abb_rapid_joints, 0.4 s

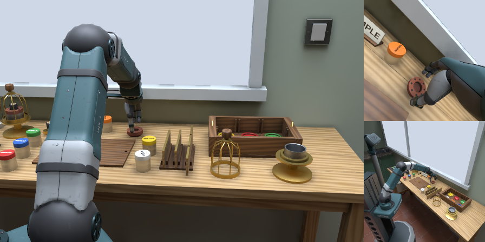R joints -50 34 85 23 0, 476 517 42, 0 0 -100, 65 76 0, 71, tips 15 4 125, 24 90 126, 7 90 125. Torso joints 492. Camera -57 -495 516, 55 74 -38, 80 -60 -1
MoveAbsJ [-49.9,34.5,85.4,23.0,0.2], vmax, fine, tool0;
g_MoveTo 71.0;
Set_thumb [14.9,3.8,124.5];
Set_index [24.1,89.6,125.5];
Set_middle [6.7,90.0,125.3];
Set_torso [492.1];

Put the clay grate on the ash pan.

MoveAbsJ [-49.9,36.1,86.5,20.3,0.2], vmax, fine, tool0;
g_MoveTo 71.5;
Set_thumb [14.7,3.5,124.5];
Set_index [24.1,89.8,125.5];
Set_middle [6.6,90.2,125.4];
